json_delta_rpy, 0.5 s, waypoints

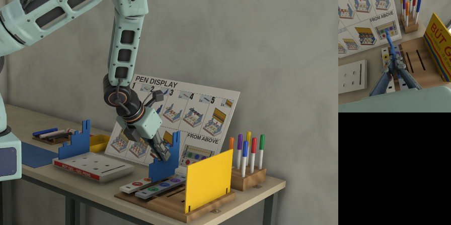R 553 118 102, 63 25 -73, 36 -93 0, 5. Base. Camera -196 -1159 567, 50 84 -23, 86 -50 5

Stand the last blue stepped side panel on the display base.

{"arm": {"position": {"x": -54.8, "y": 137.0, "z": -1.8}, "rotation": {"roll": 0.0, "pitch": 0.1, "yaw": 0.1}, "grip": 0.00}, "base": {"forward": -0.1, "left": 0.1, "turn_left": 0.0}}
